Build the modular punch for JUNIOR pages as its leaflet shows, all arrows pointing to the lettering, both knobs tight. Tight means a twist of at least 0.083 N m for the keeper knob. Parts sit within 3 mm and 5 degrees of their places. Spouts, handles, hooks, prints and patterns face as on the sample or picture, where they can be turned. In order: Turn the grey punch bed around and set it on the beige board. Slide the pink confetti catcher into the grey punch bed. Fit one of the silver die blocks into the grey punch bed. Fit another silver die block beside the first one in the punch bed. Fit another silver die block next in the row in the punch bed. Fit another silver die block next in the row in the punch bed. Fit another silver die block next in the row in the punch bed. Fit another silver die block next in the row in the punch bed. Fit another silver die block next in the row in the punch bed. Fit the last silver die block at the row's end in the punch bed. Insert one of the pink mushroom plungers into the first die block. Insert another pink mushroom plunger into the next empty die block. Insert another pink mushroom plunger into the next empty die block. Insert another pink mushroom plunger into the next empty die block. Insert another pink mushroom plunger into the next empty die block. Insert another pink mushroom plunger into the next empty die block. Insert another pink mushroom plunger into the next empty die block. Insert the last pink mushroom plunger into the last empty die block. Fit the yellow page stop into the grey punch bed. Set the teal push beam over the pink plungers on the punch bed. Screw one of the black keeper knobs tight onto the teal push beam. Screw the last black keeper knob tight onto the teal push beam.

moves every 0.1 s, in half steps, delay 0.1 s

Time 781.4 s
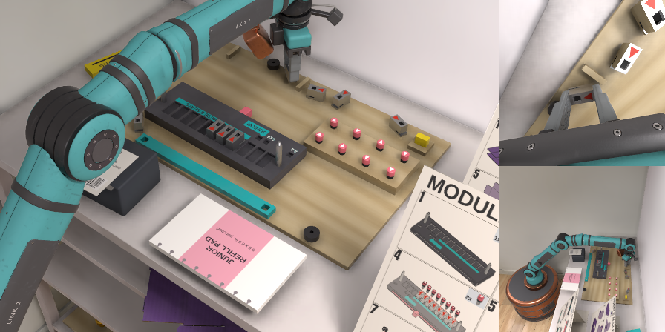C545 R524740560500600500521500402034

R456422456500526500500
R435436435500538498500
R413460413500550498500
R399480398500556500500
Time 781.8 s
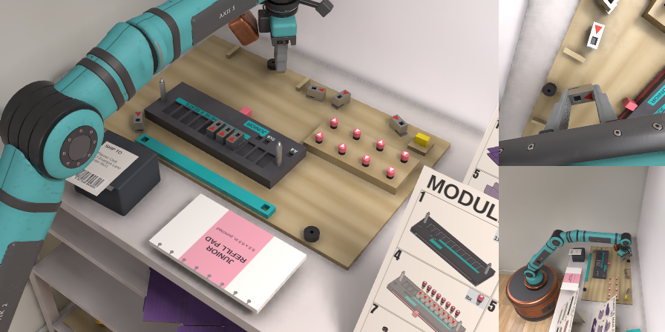C545 R516728552500600500504500400034

R393492393500562502500
R393498392500562502500
R393496393500562500500
R398496397498558501500
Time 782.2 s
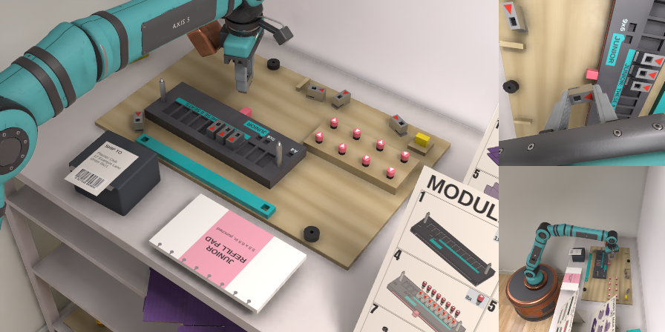C545 R500727536500600501471501404034

R412498413498550501500
R432504432498540501500
R458512456500524500500
R478514476500512500500
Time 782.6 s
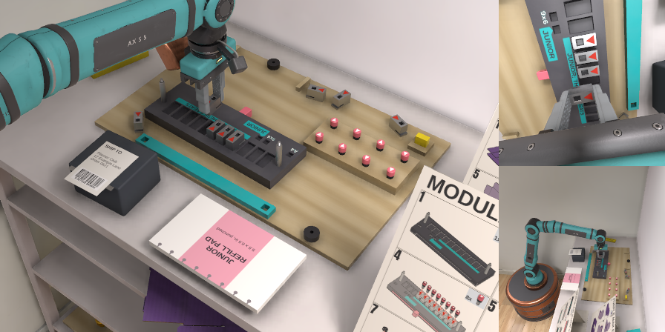C545 R483728519501600500440500420034

R491512492
hold
hold
hold
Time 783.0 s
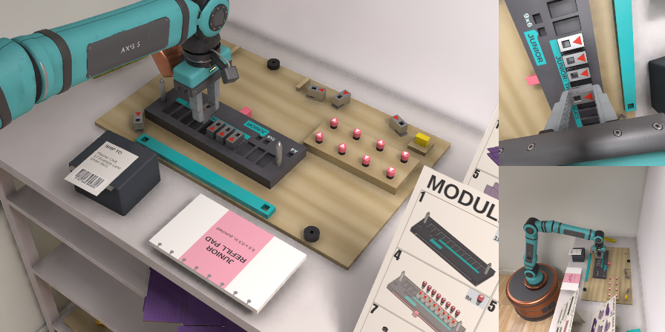C545 R481730517500600500438500422034

hold
R499496498500502500500
R499498498
R500504497
R500514497501500502500
R499522498
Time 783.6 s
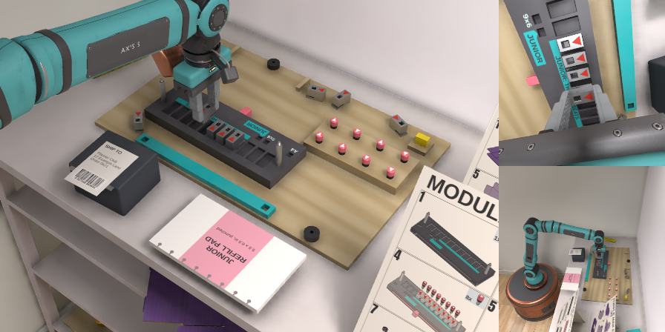C545 R481730517500600500437500422034

R499524498
R499522498
R497520497
R499514498
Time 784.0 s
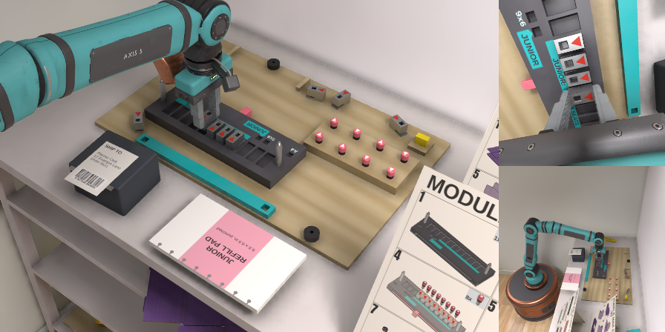C545 R481735517500600500437500422034

R497510500
R497506500
R499504498
hold
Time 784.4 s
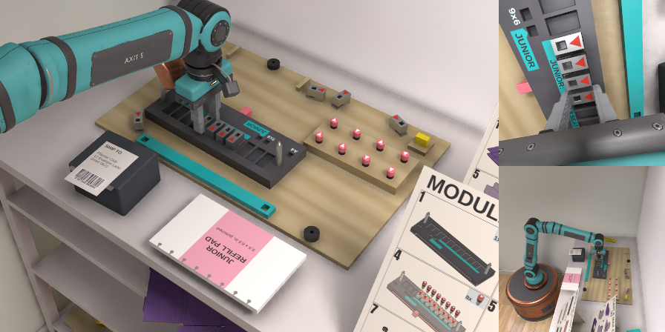C545 R481738517500600500437500422034

hold
hold
R499498498500500500512
hold
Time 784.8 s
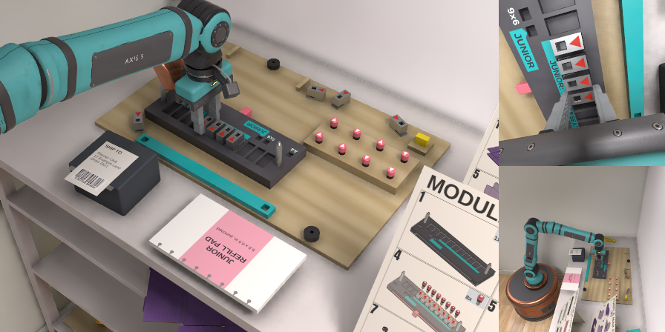C545 R481738517500600500437500422034

hold
hold
R499494498
R499488498
R499476498
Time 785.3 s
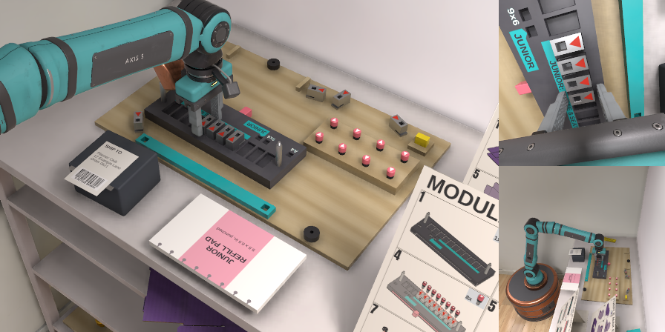C545 R481738516499600500437500422046

R497464500
R505458503502504499500
R515462509500512500500
R539472520500528500503
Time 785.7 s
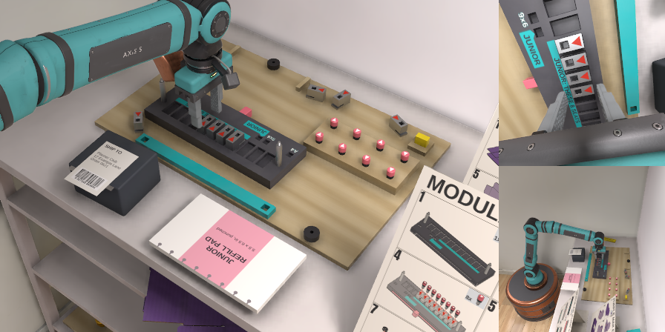C545 R482732517500600501436500423046

R567484535501546502500
R595494548503566503500
R616498560504580501500
R629500564504590501500
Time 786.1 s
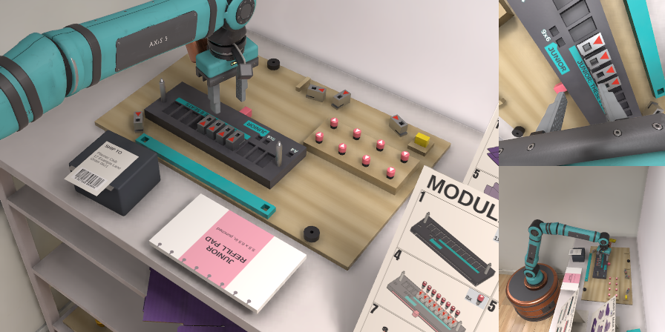C545 R492729522499600501419500441049

R633498570504592500500
R634498569504594500500
R630498569504592499500
R618502560506582498500
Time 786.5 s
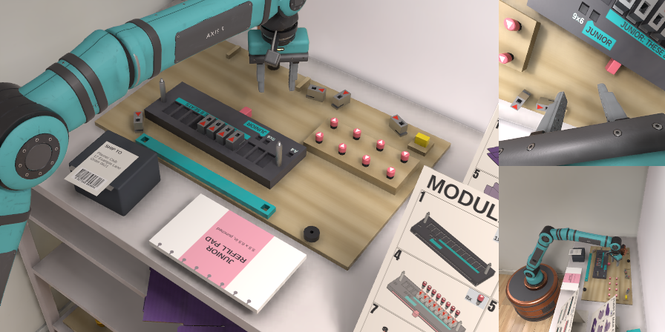C545 R519729536499600504400499501049

R598510550506568498500
R569518535503548497500
R538522521501530497500
R516518508
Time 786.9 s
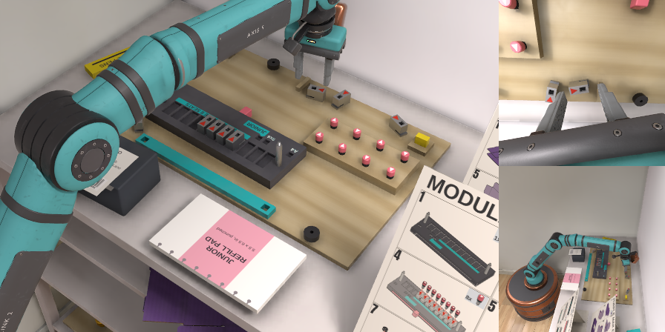C545 R535732545502600506408499540049

hold
R500500500
hold
hold
R498504501
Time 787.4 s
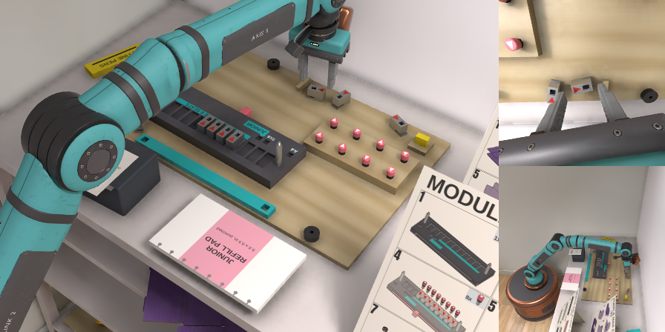C545 R537734545503600506410500543049

R498510501
R498520501
R498524501
R498526501
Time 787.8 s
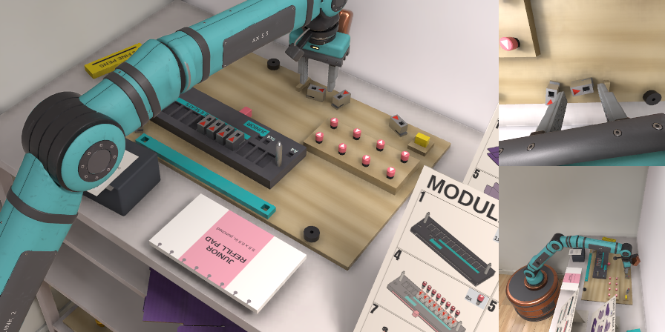C545 R537737546503600506410500543049

R498524501
R498518501
R498510501
R497504499
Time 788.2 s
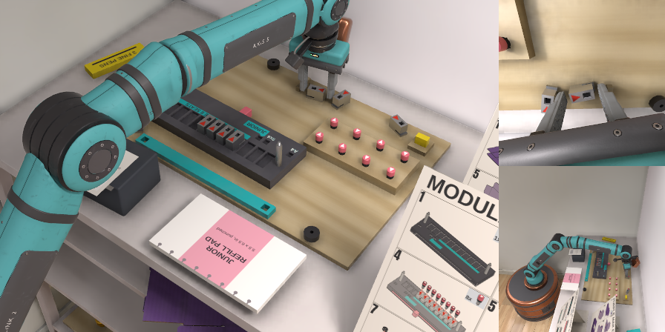C545 R537741546503600506410500543049

R497500499502500499479
hold
hold
hold
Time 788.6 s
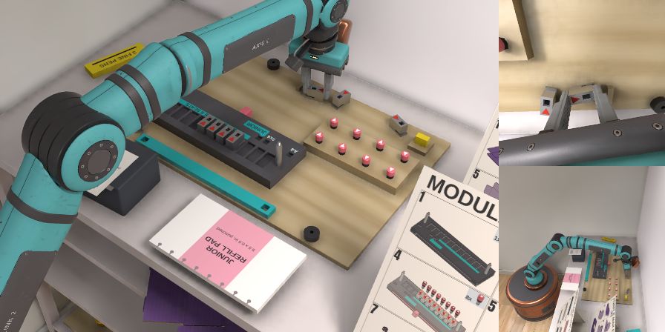C545 R537742546503600507410500543034

hold
R497494499500500500492
R497492499
R497484499
R496472500499502498500
R484444494499512498500
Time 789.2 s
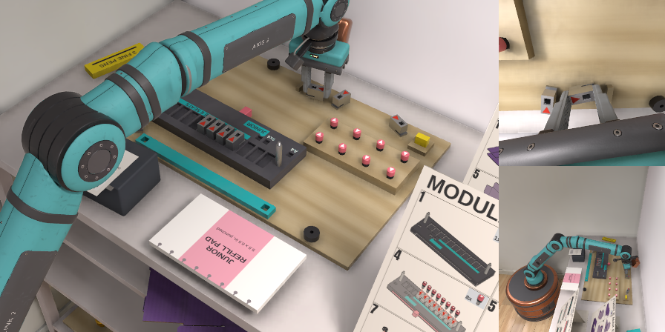C545 R537741546503600507410500543034

R467418487500524500500
R437412473500550500500
R411426463500576500500
R382452453500598500500
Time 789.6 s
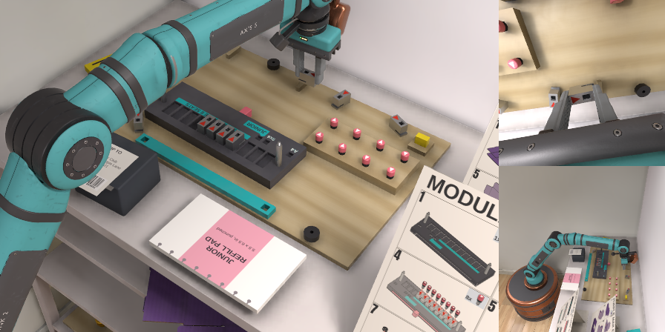C545 R531728543504600506420500560034

R368474446500610500500
R361490442500616500500
R359496440498620499500
R358498440499620502500
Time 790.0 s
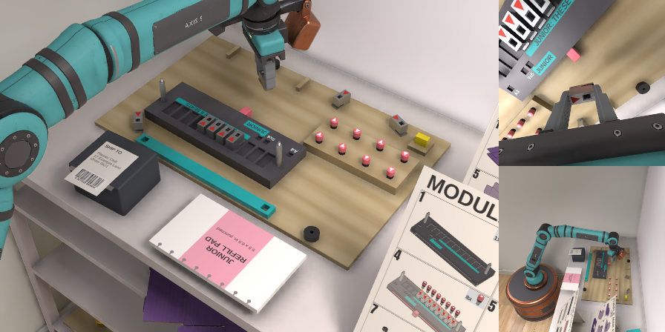C545 R508724533507600502476500597034

R359498440500620502500
R374504447500606502500
R396514456498588500500
R429524471498560501500
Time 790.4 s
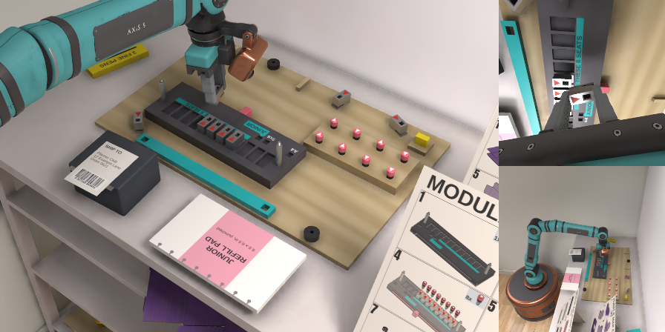C545 R484725523507600497545499590034

R461526483498536501500
R483518493
hold
hold
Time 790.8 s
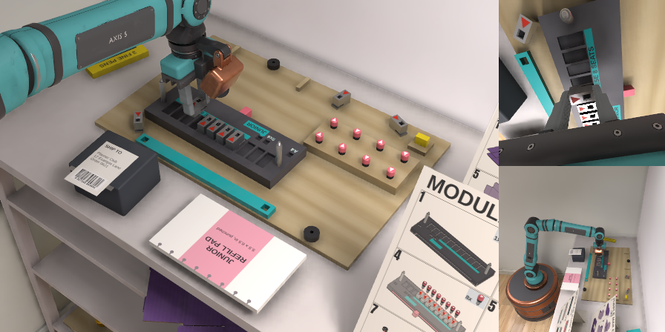C545 R477729521506600495563500578034

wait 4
R502498499
hold
hold
hold
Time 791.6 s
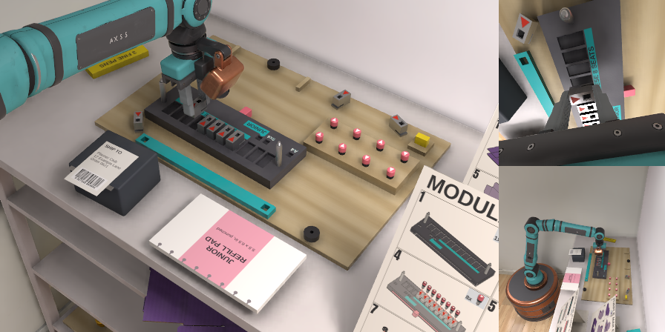C545 R477730521506600495563500578034

R497502497
R497510497
R497518497503502500500
R499524498
R499524498
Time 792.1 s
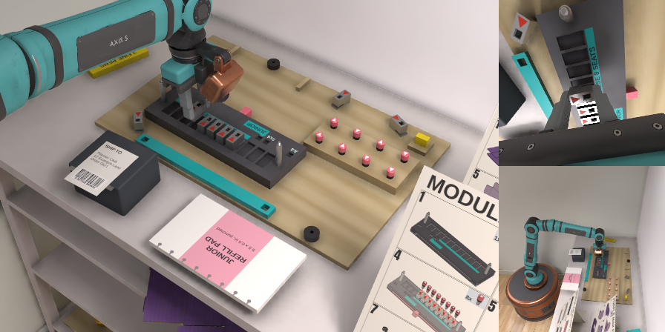C545 R477732520505600495563500578034

R499522498500500500500
R499518498
R500512500
R500508500
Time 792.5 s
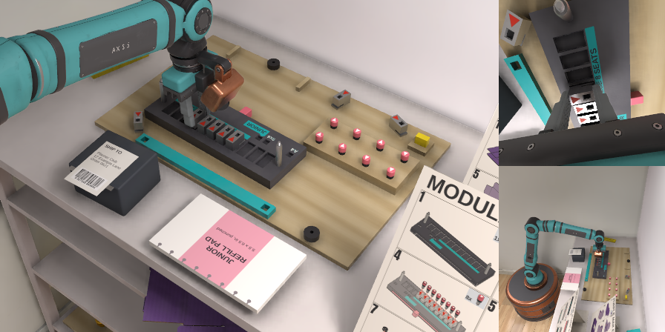C545 R477736520505600496563500577034

R499504498
hold
hold
hold
R499500498500500500512
